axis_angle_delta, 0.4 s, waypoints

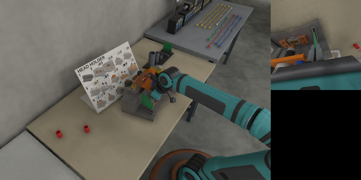R 406 154 154, 29 20 -94, -56 83 0, 4. Base. Camera -211 488 949, 65 -24 -72, -35 -94 1

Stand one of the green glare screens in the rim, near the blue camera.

position: 0.0 0.0 -1.0; rotation: 0.78 -0.62 0.08 0.1; gripper: 0.0
base: 0.0 0.0 0.0
